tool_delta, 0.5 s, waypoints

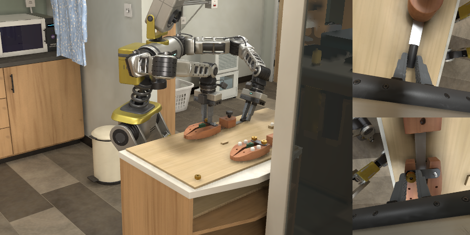R 132 652 1845, 0 100 0, 74 0 -67, 20. L 315 687 1966, -32 91 -27, -64 0 77, 17. Base. Camera 712, 0 33 94, 100 -1 0

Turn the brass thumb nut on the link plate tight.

R500501500500500632480 L500500500500500501494 B500500500
